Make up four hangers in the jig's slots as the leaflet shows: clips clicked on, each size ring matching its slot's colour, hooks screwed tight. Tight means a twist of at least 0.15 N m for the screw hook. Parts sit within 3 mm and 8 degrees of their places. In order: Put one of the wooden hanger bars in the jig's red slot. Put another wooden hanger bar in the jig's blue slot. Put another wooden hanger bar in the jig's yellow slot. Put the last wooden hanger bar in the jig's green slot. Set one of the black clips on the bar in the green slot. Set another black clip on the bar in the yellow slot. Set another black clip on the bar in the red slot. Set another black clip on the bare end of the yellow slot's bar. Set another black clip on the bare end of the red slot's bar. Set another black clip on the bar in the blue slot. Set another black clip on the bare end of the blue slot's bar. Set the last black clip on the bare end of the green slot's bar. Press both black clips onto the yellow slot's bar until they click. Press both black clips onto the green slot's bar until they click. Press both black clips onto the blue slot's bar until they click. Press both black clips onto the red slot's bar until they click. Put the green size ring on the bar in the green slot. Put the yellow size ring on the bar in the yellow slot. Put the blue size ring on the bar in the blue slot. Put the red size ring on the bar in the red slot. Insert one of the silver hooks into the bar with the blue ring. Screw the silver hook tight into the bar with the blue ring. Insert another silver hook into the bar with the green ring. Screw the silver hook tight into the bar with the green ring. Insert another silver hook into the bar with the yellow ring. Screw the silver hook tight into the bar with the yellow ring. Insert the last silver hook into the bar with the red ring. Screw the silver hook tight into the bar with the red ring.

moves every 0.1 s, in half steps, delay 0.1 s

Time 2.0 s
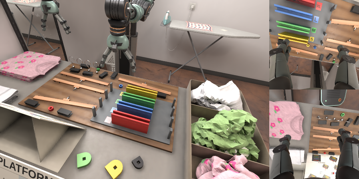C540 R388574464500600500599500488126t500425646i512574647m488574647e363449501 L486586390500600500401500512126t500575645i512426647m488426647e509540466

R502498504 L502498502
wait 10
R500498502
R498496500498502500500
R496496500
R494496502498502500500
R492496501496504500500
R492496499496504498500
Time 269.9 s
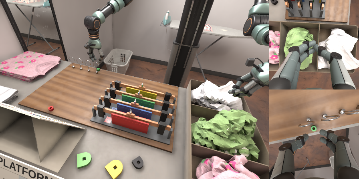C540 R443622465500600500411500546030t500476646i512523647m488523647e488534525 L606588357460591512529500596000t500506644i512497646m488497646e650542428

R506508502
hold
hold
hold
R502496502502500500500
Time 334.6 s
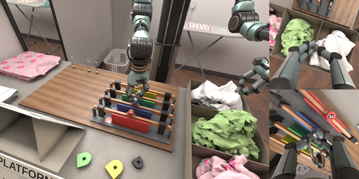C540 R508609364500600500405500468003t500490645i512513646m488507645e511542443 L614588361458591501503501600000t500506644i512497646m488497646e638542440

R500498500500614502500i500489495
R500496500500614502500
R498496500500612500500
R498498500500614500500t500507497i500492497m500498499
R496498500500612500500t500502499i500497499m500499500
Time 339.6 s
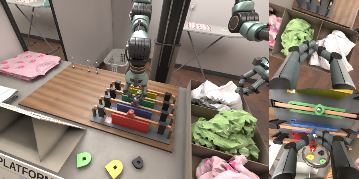C540 R507609363500600500598500479005t500489645i512511646m488510646e510541443 L614588361458591501503501600000t500506644i512497646m488497646e638542440

R502496506500614500500
R502498506500614502500
R502498506500612502500
R502498504500612500500
R502498502500612500500
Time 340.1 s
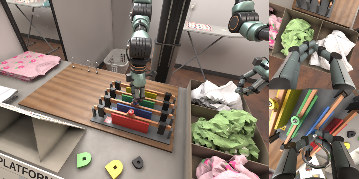C540 R507609364500600501519501402005t500489645i512511646m488510646e511541443 L614588361458591501503501600000t500506644i512497646m488497646e638542440

R502498502500614500500
R504496502498614500500
R504496502500614502500
R502498502500614500500
R502498502500612500500
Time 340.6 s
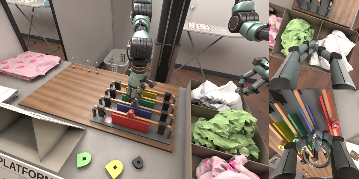C540 R508609364500600501429500429005t500489645i512511646m488510646e511541443 L614588361458591501503501600000t500506644i512497646m488497646e638542440

R500498500500612500500
R500498500500614500500
R500496500500614502500
R498498500500612502500
R498498500498612500500
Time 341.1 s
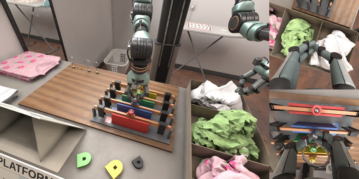C540 R508609363500600501407499537005t500489645i512511646m488510646e511541442 L614588361458591501503501600000t500506644i512497646m488497646e638542440

R498496500498614500500t500509496i500493497m500494498
R498498502500616500500t500504498i500497499m500497499
R496498502500610500500t500499500i500501500m500501500
R498498502500580500500t500498500i500502500m500502500
R498498502500534500500t500497500i500503500m500503500
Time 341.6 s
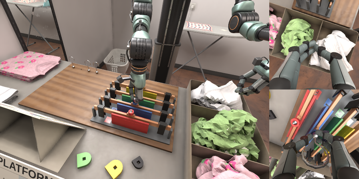C540 R508609363500600500473500596008t500487645i512512646m488512646e511540442 L614588361458591501503501600000t500506644i512497646m488497646e638542440

Rt500497500i500505500m500503500
Rt500497500
Rm500502500
Ri500501500
hold
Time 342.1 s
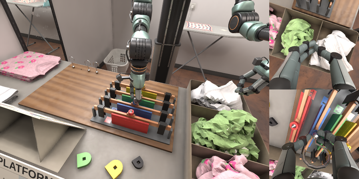C540 R507609363500600501481500598016t500483645i512517646m488515646e511540442 L614588361458591501503501600000t500506644i512497646m488497646e638542440

R502496504m500501500
Rt500499500
Ri500501500m500501500
R500498502t500499500m500501500
Rt500499500m500501500
R500498502500486500500
R500498504500444500500
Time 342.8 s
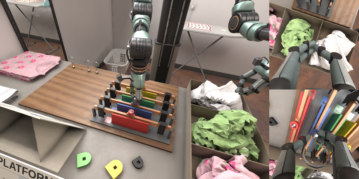C540 R508609363500600501477499597018t500482645i512517646m488517646e511540442 L614588361458591501503501600000t500506644i512497646m488497646e638542440

R502498504498406500500
R502498506498390500500
R500496506500388500500
R500496504500386500500
R500498504500386500500
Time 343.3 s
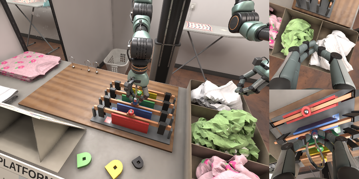C540 R508609363500600500410500544019t500482645i512517646m488517646e511541443 L614588361458591501503501600000t500506644i512497646m488497646e638542440

R500498504500390500500
R500498504500388500500
R498498504500388500500
R498498504500388500500
R498498504500386500500
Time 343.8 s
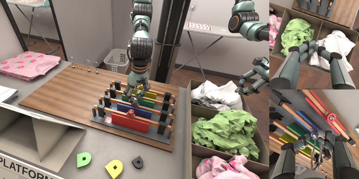C540 R508609363500600500418500443019t500482645i512517646m488517646e511541443 L614588361458591501503501600000t500506644i512497646m488497646e638542440

R498498504500386500500
R498498504500386500500
R498498504500386500500
R498498502500388500500
R498496502500386500500
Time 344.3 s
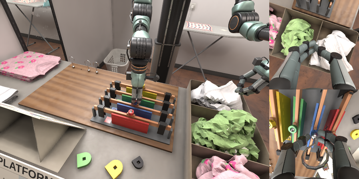C540 R508609364500600500521500402019t500482645i512517646m488517646e511542444 L614588361458591501503501600000t500506644i512497646m488497646e638542440

R498496502500386500500
R498498502500388500500
R498498502500386500500
R498498500500386500500
R500498500500388500500
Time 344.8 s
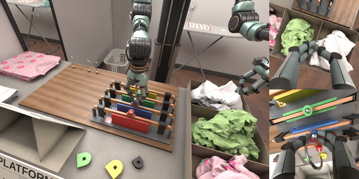C540 R507609364500600500592500461019t500482645i512517646m488517646e511541443 L614588361458591501503501600000t500506644i512497646m488497646e638542440

R500496500500386500500
R502496500500386500500t500504500i500496500m500495500
R502498502500388500500
R502498502500386500500t500504500
R500498502500386500500t500504500i500496500m500495500
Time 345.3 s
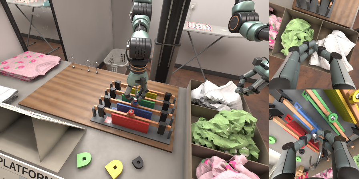C540 R507609363500600500578500562012t500485645i512515646m488513646e511541442 L614588361458591501503501600000t500506644i512497646m488497646e638542440

R500498500498394500500t500504500i500496500m500495500
R500498500498430500500t500499500i500501500m500495500
R500498502500480500500t500503499i500498499m500498499
R498498504500538500500t500510495i500493497m500495497
R498498504500588500500t500514494i500491497m500493497
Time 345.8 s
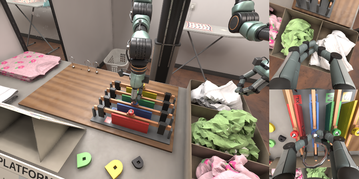C540 R508609363500600500532500595008t500486645i512513646m488509647e511540442 L614588361458591501503501600000t500506644i512497646m488497646e638542440

R498496504500608500500m500492497
R498496504500610500500i500491497
R498498504500612500500t500510496i500490496
R498498504500614500500i500489496
R500496506500616502500
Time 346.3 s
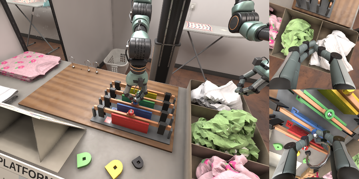C540 R507609363500600500598500522004t500489644i512513646m488507646e510541442 L614588361458591501503501600000t500506644i512497646m488497646e638542440

R500496506500610502500
R502498504498610500500
R502498504498612500500
R502498506500614500500
R504498506500612500500
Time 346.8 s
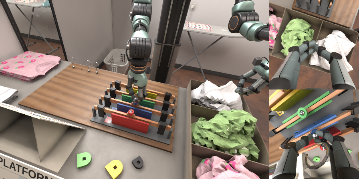C540 R507609364500600500567500426004t500489645i512512646m488507646e511542443 L614588361458591501503501600000t500506644i512497646m488497646e638542440

R504498504500614500500
R504498502500614500500t500512494
R504498502500614500500t500514493i500488495m500493496
R504498502498614500500t500516492i500487494m500491496
R504498502498612500500i500486494
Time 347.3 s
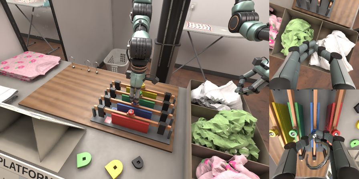C540 R508609364500600500467500406003t500489644i512512646m488507645e511541443 L614588361458591501503501600000t500506644i512497646m488497646e638542440

R504498502500614500500t500513494i500488495m500494497
R502498500500614500500t500515493i500486494m500492496
R502498500500612500500
R502498500500614500500t500510496i500490496m500496499
R500496500498612500500
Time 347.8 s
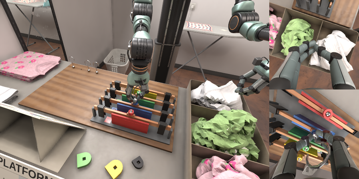C540 R508609363500600500401500484002t500490644i512512646m488506645e511541443 L614588361458591501503501600000t500506644i512497646m488497646e638542440

R500496500498612500500
R498498500500614500500
R498498500500614500500t500509496i500490496m500496498
R496496500500614500500t500504498i500496498m500498499
R496498502500612500500t500499500i500501500m500501500
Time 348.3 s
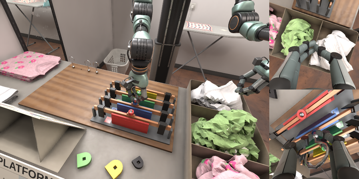C540 R508609363500600500438500578003t500489645i512512646m488507646e511541442 L614588361458591501503501600000t500506644i512497646m488497646e638542440

R496498502500584500500t500498500i500502500m500502500
R498498502500536500500t500497500i500503500m500503500
Rt500497500i500504500m500504500
Rt500496500i500505500m500508500
Rt500496500m500510501
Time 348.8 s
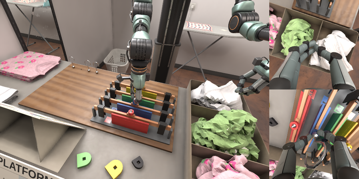C540 R508609362500600500482500598011t500485645i512516646m488510646e511540442 L614588361458591501503501600000t500506644i512497646m488497646e638542440

R500496504500482500500i500500501m500507501
R500496506500438500500i500499500m500503500
R501496508500402500500m500500501
R500496506498390500500i500499500m500499500
R500496504498388500500
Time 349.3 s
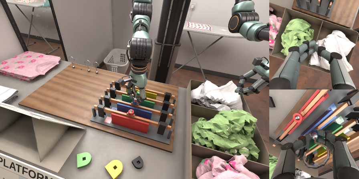C540 R508609363500600500428500569019t500482645i512518646m488518647e511541443 L614588361458591501503501600000t500506644i512497646m488497646e638542440

R500498504500388500500
R500498504500388500500
R500498504500388500500
R500498506500388500500
R500498506500388500500
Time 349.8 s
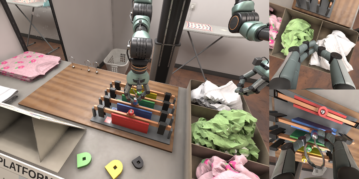C540 R508609363500600500402500481019t500482645i512517647m488517646e511541443 L614588361458591501503500600000t500506644i512497646m488497646e638542440

R500498504500386500500
R498498504500388500500
R498498504500388500500t500501500i500498500m500499500
R498498504500386500500t500504500i500495500m500496500
R498498502500388500500i500495500
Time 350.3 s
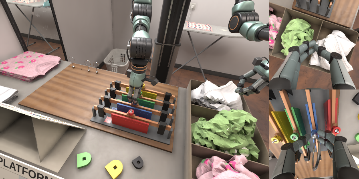C540 R508609364500600500469500405018t500482645i512517647m488517646e511542444 L614588361458591501503501600000t500506644i512497646m488497646e638542440

R496498502500386500500t500504500i500495500m500495500
R496496504500390500500t500504500i500495500m500495500
R498496504500414500500t500504500i500495500m500495500
R500498504500460500500t500499500i500499500m500499500
R500498502500514500500t500506497i500494497m500496498
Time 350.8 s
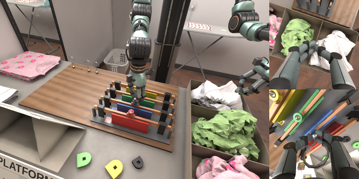C540 R507609364500600500557500418008t500486646i512511648m488511647e510542444 L614588361458591501503501600000t500506644i512497646m488497646e638542440

R500498504500570500500t500513494i500489495m500492496
R502498504500602500500t500518491i500486493m500488494
R502498504500612500500
R502496502500612500500m500488495
R502496502500612500500t500516493
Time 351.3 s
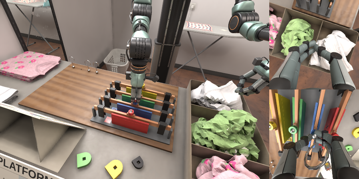C540 R508609364500600500485500401004t500488644i512509646m488510646e511542444 L614588361458591501503501600000t500506644i512497646m488497646e638542440

R504496502500614500500i500488495
R504498502500614500500
R502498502500614500500
R500496500500612500500
R500496500500610500500
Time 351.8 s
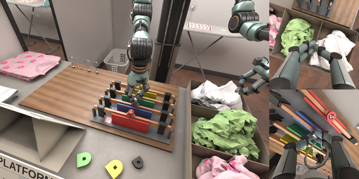C540 R508609364500600500406500466004t500488645i512509646m488510646e511542443 L614588361458591501503501600000t500506644i512497646m488497646e638542440

R500496500500610500500
R500498500500612500500
R498498500500612500500
R498496500498612500500t500514494i500489496m500489496
R498496502498612502500t500506497i500495498m500495498
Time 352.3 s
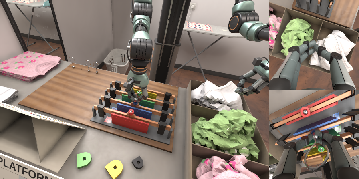C540 R508609363500600500431500572004t500488645i512509646m488510646e511541443 L614588361458591501503501600000t500506644i512497646m488497646e638542440

R498498502500612500500t500499500i500501500m500501500
R498498502500580500500t500498500i500502500m500502500
R498496502500532500500t500497500i500503500m500503500
Rt500497500i500504500m500503500
R500498502t500497500i500504500m500503500
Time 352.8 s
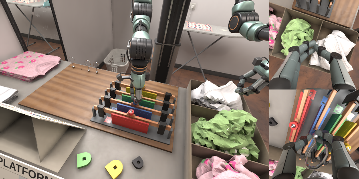C540 R508609363500600500481500598011t500485645i512512646m488514646e511541442 L614588361458591501503501600000t500506644i512497646m488497646e638542440

Rt500499500i500504500
Rt500499500i500503500m500502500
R500498504500468500500t500499500
R502498504500422500500
R502498504500396500500t500499500i500501500m500501500
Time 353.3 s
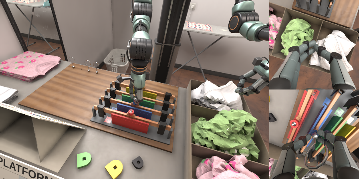C540 R508609363500600500464500593017t500483645i512516646m488517646e511541442 L614588361458591501503501600000t500506644i512497646m488497646e638542440

R500496504500390498500
R500496504500390498500
R500498504500390500500t500499500
R500498506500390500500
R500498506500390500500
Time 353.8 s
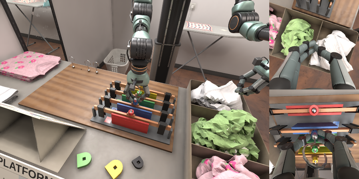C540 R508609363500600501401500517018t500482645i512517646m488517646e511541442 L614588361458591501503501600000t500506644i512497646m488497646e638542440

R498498504498388500500
R498498504500392500500
R498498504500392500500
R500498502500390500500
R498498504500390500500
